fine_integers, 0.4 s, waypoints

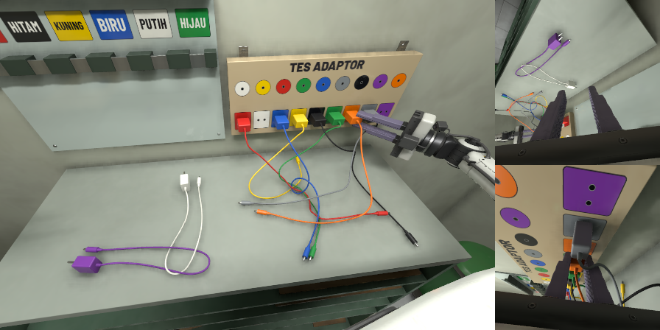R 545 -562 160, 87 49 1, 0 0 -100, 23. L 466 319 262, 38 -57 -73, 84 53 2, 40. Base. Head -22 43. Camera 145 -30 501, 68 -27 -68, -38 -93 0
54526,-56208,15980,-14033,8244,-8288,2271,46629,31883,26153,11815,21294,-4485,4042,0,0,0,-3850,7520

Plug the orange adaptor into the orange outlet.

54248,-56176,15589,-14067,8329,-8223,3971,46839,31737,26077,11824,21309,-4491,4042,-16,11,-4,-3839,7521
